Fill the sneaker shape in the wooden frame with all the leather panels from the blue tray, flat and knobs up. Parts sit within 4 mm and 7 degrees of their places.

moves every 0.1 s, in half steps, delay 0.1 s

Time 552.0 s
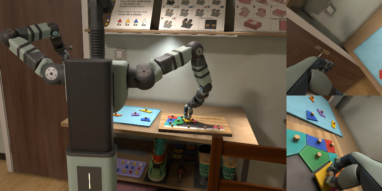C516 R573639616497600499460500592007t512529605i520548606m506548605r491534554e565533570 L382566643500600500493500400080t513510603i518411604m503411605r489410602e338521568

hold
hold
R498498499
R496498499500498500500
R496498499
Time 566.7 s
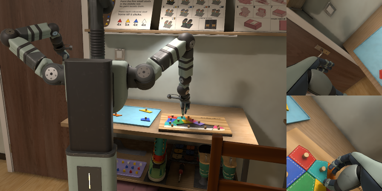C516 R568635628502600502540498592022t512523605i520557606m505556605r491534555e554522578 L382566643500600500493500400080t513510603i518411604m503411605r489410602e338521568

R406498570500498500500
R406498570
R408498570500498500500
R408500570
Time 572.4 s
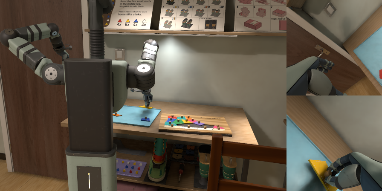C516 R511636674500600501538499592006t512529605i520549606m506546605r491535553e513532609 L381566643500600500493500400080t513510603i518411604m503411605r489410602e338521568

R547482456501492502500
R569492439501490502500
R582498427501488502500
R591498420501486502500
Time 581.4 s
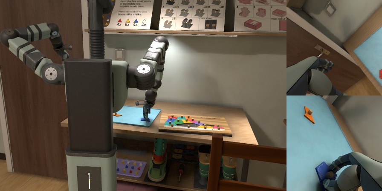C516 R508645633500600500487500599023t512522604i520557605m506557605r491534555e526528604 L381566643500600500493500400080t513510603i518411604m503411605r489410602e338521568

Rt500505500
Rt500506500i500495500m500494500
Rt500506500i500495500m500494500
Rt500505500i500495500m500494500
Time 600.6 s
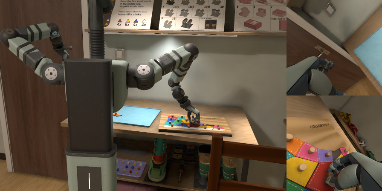C516 R578641604500600501600500490007t512528605i520547606m505547606r491535553e562536579 L381566643500600500493500400080t513510603i518411604m503411605r489410602e338521568

R498496499500502500500
R498500499501502502500
R499502498
R501504498503500503500
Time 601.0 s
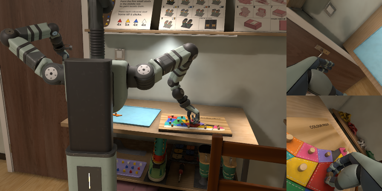C516 R578641604500600501599500489007t512528605i520547606m505547606r491535553e561535580 L381566643500600500493500400080t513510603i518411604m503411605r489410602e338521568

R501504498506500505500
R501504498504500505500
R501506496504500505500
hold
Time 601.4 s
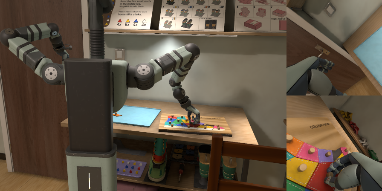C516 R578642604497600503599503489007t512527605i520547606m505547605r491535553e563536577 L381566643500600500493500400080t513510603i518411604m503411605r489410602e338521568

hold
R499496498496500501500
R499490498494500502500
R502490499494500500500
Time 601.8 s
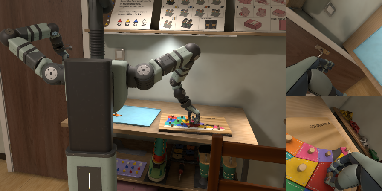C516 R578641603496600503599504489007t512528605i520547606m505547605r491535553e563535576 L381566643500600500493500400080t513510603i518411604m503411605r489410602e338521568

R501494498492500500500
R499500498494500500500
R499502498
R500502500
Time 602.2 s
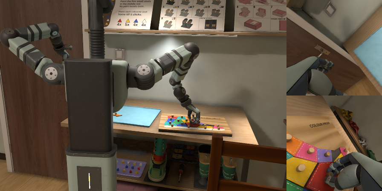C516 R578641603496600498599504489007t512528605i520547606m505547606r491535553e562535578 L381566643500600500493500400080t513510603i518411604m503411605r489410602e338521568

R499500502
R499502502502500501500
R499502498506500500500
R501504496509500501500
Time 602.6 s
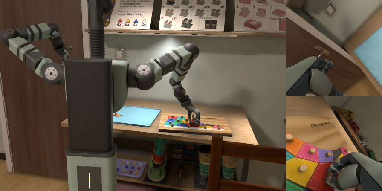C516 R578641604496600499599504489007t512528605i520547606m505547605r491535553e562535578 L381566643500600500493500400080t513510603i518411604m503411605r489410602e338521568

R501504496509500501500
R501504496509500501500
R501506496507500502500
hold
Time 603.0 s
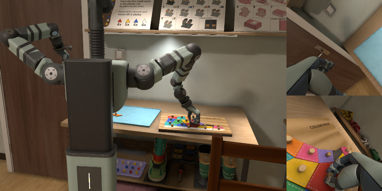C516 R578642604495600506599505489007t512527605i520547606m505546605r491535553e564535575 L381566643500600500493500400080t513510603i518411604m503411605r489410602e338521568

hold
R501498496506500500500
R501490496515500500500
R501490496515500500500
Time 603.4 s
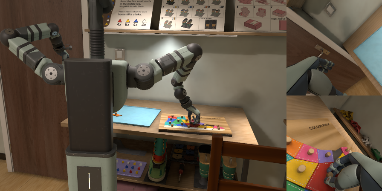C516 R579641604495599510599506490007t512527605i520547606m505546605r491535553e565535573 L381567644500600500493500400080t513510603i518411604m503411605r489410602e338521568

R499494498510500497500
R499500498505500496500
R499504498
R499504496
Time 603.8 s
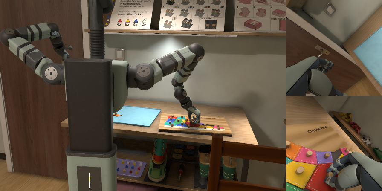C516 R579641603497599516599505490007t512527605i520547606m505547605r491535553e567535569 L381566643500600500493500400080t513510603i518411604m503411605r489410602e338521568

R498502494
R498502494499500502500
R499504496497500503500
R500504500495500504500
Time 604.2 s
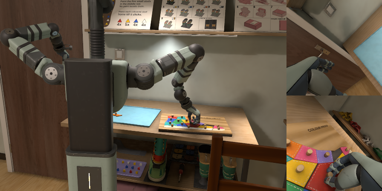C516 R578641603496599515599505490007t512527605i520547606m505546605r491535553e567536569 L382566643500600500493500400080t513510603i518411604m503411605r489410602e338521568

R500506500493500504500
R500506500493500504500
R502506499495500504500
hold
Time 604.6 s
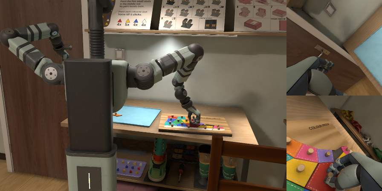C516 R578642603494599511599507490007t512527605i520547606m505546605r491535553e566536570 L381566643500600500493500400080t513510603i518411604m503411605r489410602e338521568

hold
R499500498
R499494498499500498500
R498494501
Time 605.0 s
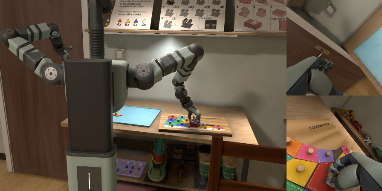C516 R578641603493599510599508490007t512527605i520547606m505546605r491535553e566535570 L381566643500600500493500400080t513510603i518411604m503411605r489410602e338521568

R497498503500500500500
R498500501501500502500
R499502498503500503500
R499504498504500505500
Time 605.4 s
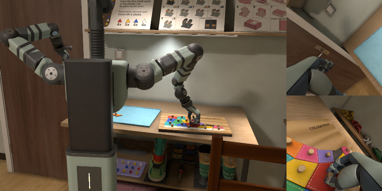C516 R578641604493599510599508490007t512528605i520547606m505547605r491535553e566535571 L381566643500600500493500400080t513510603i518411604m503411605r489410602e338521568

R501506498504500505500e513510479
R503506497504500505500
R503506495504500505500
hold
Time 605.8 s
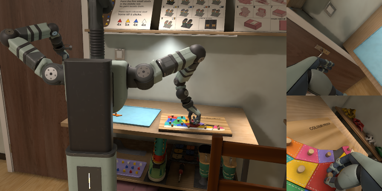C516 R579642603490599513599511490007t512527606i520546605m505546604r491535553e568536567 L381566643500600500493500400080t513510603i518411604m503411605r489410602e338521568

hold
R503496497505500511500
R505490496511500522500e515492439
R501492498512498519500e507486454
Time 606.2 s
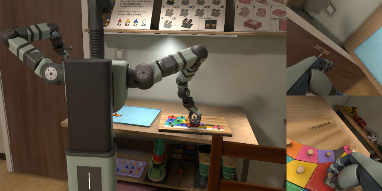C516 R579641603484597516598518491007t512526606i520546605m505546605r491535553e570536562 L381567644500600500493500400080t513510603i518411604m503411605r489410602e338521568

R498496501510498512500e500488479
R496500501506498506500
R498502501e495490506
R501504498e493492517
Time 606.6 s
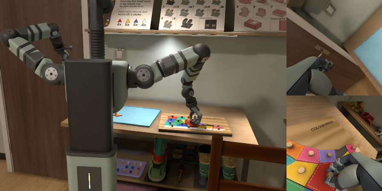C516 R579641604476595521596526493007t512528605i520547606m505547605r491535553e570534555 L382566643500600500493500400080t513510603i518411604m503411605r489410602e338521568

R505502494e493490512
R506500492e494490508
R508500491e493490511
R505502494497500497500e491492517
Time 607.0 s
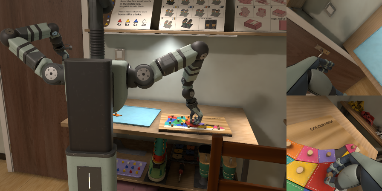C516 R579641603476595521596526494007t512527605i520547606m505546605r491535553e569532558 L381566643500600500493500400080t513510603i518411604m503411605r489410602e338521568

R501502498496500495500e489496526
R498504501496500495500
R498504501494500494500
R498504501494500494500
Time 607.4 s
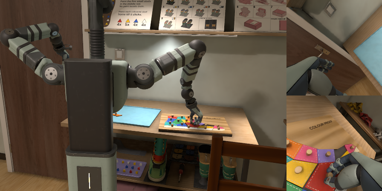C516 R580642603479596518597523493007t512527606i520547606m505546605r491535553e567530562 L381566643500600500493500400080t513510603i518411604m503411605r489410602e338521568

R496502499496500495500
R498502499
hold
hold
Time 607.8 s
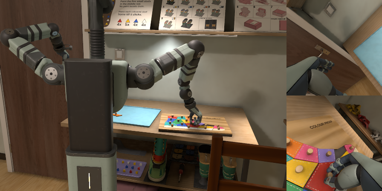C516 R579642603482597516598519492007t512527606i520547606m505546605r491535553e566531566 L381566643500600500493500400080t513510603i518411604m503411605r489410602e338521568

R499500498500500500500t501504499m500500501
R499498498t500501500i500499500m500500501
R499496498497500497500t500499500i500501500m500501500
R498496499496500495500
R498490501497500497500t500499500i500501500
R499482498t500499500i500502500m500502500
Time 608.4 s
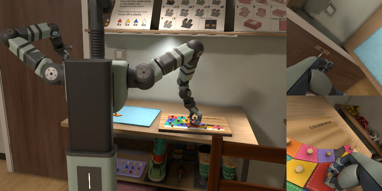C516 R579642603484598514598518492009t512526606i520547606m505547605r491535553e565530568 L382566643500600500493500400080t513510603i518411604m503411605r489410602e338521568

R496472499499498498500t500497500i500503500m500503500
R486468502501494498500t500495499i500507500m500507500r500500501
R466474512503482497500i500508500m500508500
R446482521503470495500t501498499r500499502
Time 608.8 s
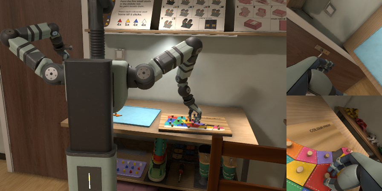C516 R578637603485598513599516494015t512523605i520551606m505550605r491535554e563526567 L382566643500600500493500400080t513510603i518411604m503411605r489410602e338521568

R425490527503458491500e481494533
R408496534503450491500t501501500
R395500540503444491500t500501500
R389500542505440490500
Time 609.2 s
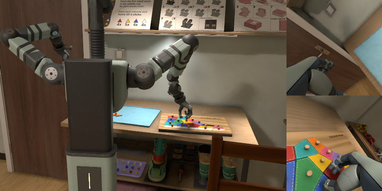C516 R562635610487599511597510523023t513521605i520557606m505556605r491534555e558524574 L382566643500600500493500400080t513510603i518411604m503411605r489410602e338521568

R389498542505440490500
R389498542504440493500
R389500542502440493500
R391500542502440493500e451508544
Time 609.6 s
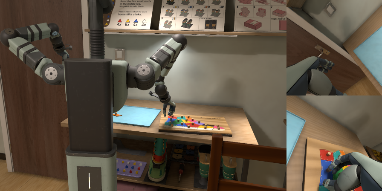C516 R541635619490599509580502559022t513522605i520557606m505556605r491534555e546524589 L381566644500600500493500400080t513510603i518411604m503411605r489410602e338521568

R391498542504440493500e459510536
R389498542502438493500
R389498542502438493500
R391498542500440494500
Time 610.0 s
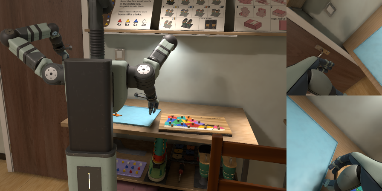C516 R514635630493600506540497591022t513522605i520557606m505556605r491534555e535526598 L381566643500600500493500400080t513510603i518411604m503411605r489410602e338521568

R393498541501442496500
R397500540501442496500
R403500538499444496500
R409498536499448496500
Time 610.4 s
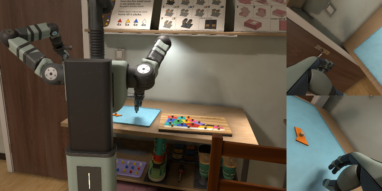C516 R493635638496600504502496600022t513522605i520557606m505556605r491534555e528528603 L381566643500600500493500400080t513510603i518411604m503411605r489410602e338521568

R416498532499452498500
R423498530499456498500
R435498526499462498500
R444500521498468499500
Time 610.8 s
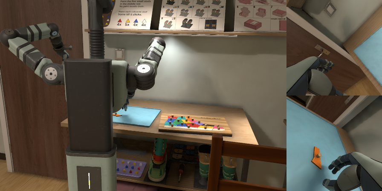C516 R471635647499600502461498592022t513522605i520557606m505556605r491534555e520530606 L381566643500600500493500400080t513510603i518411604m503411605r489410602e338521568

R453500517498474501500
R464502513500480500500
R476508510500486500500
R483514505500490500500
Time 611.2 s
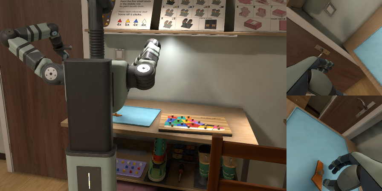C516 R461635651499600500444500583022t513522605i520557606m505556605r491534555e515532609 L381566643500600500493500400080t513510603i518411604m503411605r489410602e338521568

R492512502500494500500
R500508500
R501504498
hold
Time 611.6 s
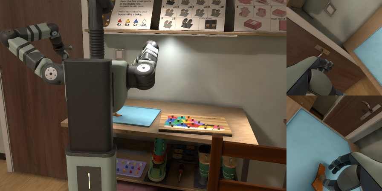C516 R458638653500600500438500579022t513522605i520557606m505556605r491534555e513535610 L381566643500600500493500400080t513510603i518411604m503411605r489410602e338521568

hold
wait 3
R504498499
hold
hold
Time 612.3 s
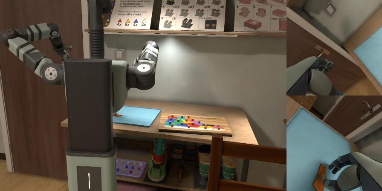C516 R458638653500600500439500579022t513522605i520557606m505556605r491534555e513535610 L381566643500600500493500400080t513510603i518411604m503411605r489410602e338521568

hold
R501506498
R501516498
R501524498
R502526499
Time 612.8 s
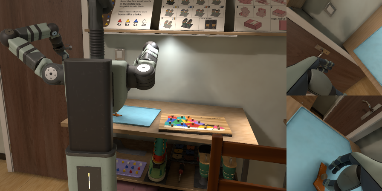C516 R458640653500600500439500579022t513522605i520557606m505556605r491534555e513536611 L381566643500600500493500400080t513510603i518411604m503411605r489410602e338521568

R504520499
R503514497
R501506498
hold
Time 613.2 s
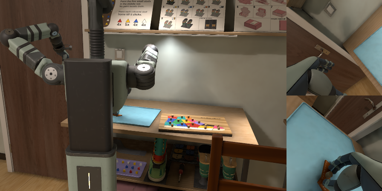C516 R458645653500600500439500579022t513522605i520557606m505556605r491534555e512540612 L381566644500600500493500400080t513510603i518411604m503411605r489410602e338521568

hold
Rt500504500i500495500m500497500
Rt500505500i500494500m500496500
Rt500505500i499493500m500496500
Rt500505500i499493500m500495500
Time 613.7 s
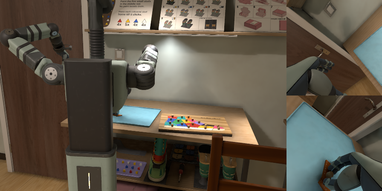C516 R458645653500600500439500579017t513525605i520554606m505554605r491534555e512540612 L381566643500600500493500400080t513510603i518411604m503411605r489410602e338521568

Rt500505500i500493499m500495500
Rt500505500i500493499m500495500
Rt500500499i500499499m500495500
Rt500502499i499498499m500499500
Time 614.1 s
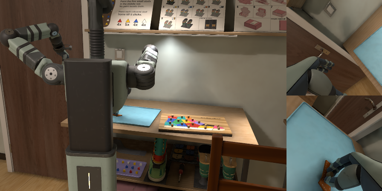C516 R458645653500600500439500579007t512528605i521547606m505549605r491534555e512540612 L381566643500600500493500400080t513510603i518411604m503411605r489410602e338521568

Rt500505498i499497499r500500499
hold
R501496498t501505499r500501498
R501490498e508496498
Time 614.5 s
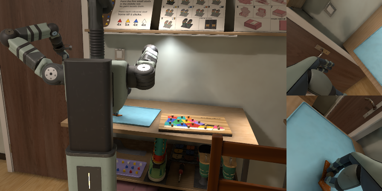C516 R458645653500600500439500579007t512528604i520547606m505548605r491534555e512540612 L381566643500600500493500400080t513510603i518411604m503411605r489410602e338521568

R501480498e510494497
R501470498e506482494
R501472498
hold
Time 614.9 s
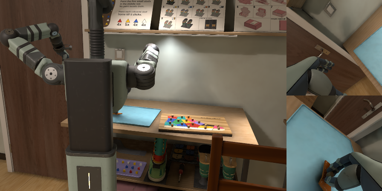C516 R458642652500600500439500579007t512528605i520547606m505549606r491534553e513538611 L381566644500600500493500400080t513510603i518411604m503411605r489410602e338521568

hold
hold
R502492499
R504482499
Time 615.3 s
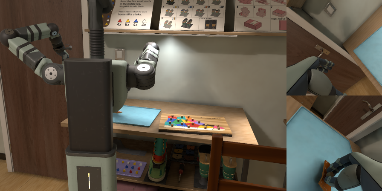C516 R458639652500600500439500579007t512528605i520547606m505549606r491535553e513536611 L381566643500600500493500400080t513510603i518411604m503411605r489410602e338521568

R507472496500502500500
R514466492500508500500
R532470488500520500500
R553482482500532500500
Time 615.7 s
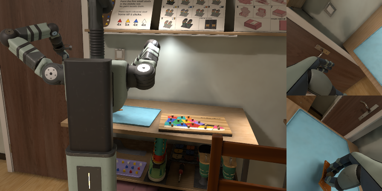C516 R460634652500600500441500581007t512529605i520547606m505549606r491535553e515532609 L381566643500600500493500400080t513510603i518411604m503411605r489410602e338521568

R573492473499544498500
R591496468499554498500
R602498465501560498500
R606500463501564498500
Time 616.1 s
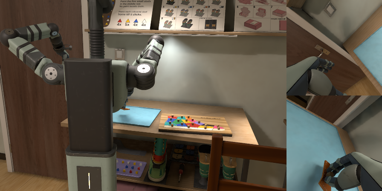C516 R475632647500600499469501595007t512529605i520547606m505549606r491535553e520527605 L381566643500600500493500400080t513510603i518411604m503411605r489410602e338521568

R606500463499566498500e515490489
R607500465499566498500
R608500465499566498500
R608498463499564498500
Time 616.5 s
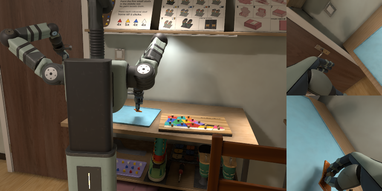C516 R497632639500600499517500599007t512529605i520547606m505549606r491535553e524524602 L381566643500600500493500400080t513510603i518411604m503411605r489410602e338521568

R608498463501566496500
R608500463501566496500
R608500463499566498500
R608500463499566498500e538506486
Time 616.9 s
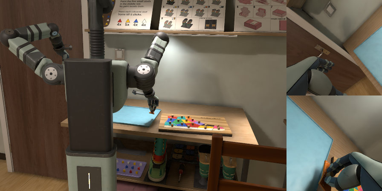C516 R518632632501600499557500582007t512529605i520547606m505549606r491535553e526522600 L381566643500600500493500400080t513510603i518411604m503411605r489410602e338521568

R606500463501566498500
R605500462501564498500
R606498463499564498500
R606498463499564498500
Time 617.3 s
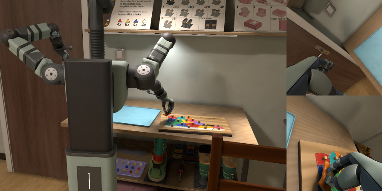C516 R544632623502600499592499540007t512529605i520547606m505549606r491535553e535523596 L381566643500600500493500400080t513510603i518411604m503411605r489410602e338521568

R604500464501564498500
R606500463501564496500e546520480
R606500463499564496500
R604500464499566498500
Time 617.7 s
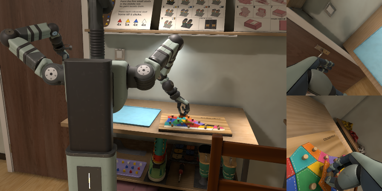C516 R568632615502600499600498492007t512529605i520547606m505549606r491535553e545526591 L381566643500600500493500400080t513510603i518411604m503411605r489410602e338521568

R602500465501564498500
R596502466501560498500
R583510470501552498500
R568518477501540498500
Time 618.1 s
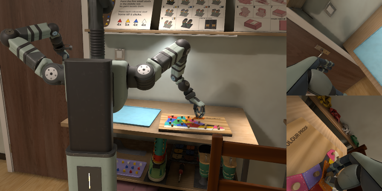C516 R590632607502600498584497446007t512529605i520547606m505549606r491535553e553532588 L382566643500600500493500400080t513510603i518411604m503411605r489410602e338521568

R545524482501528498500
R524526490501516498500
R509522495
R501514498
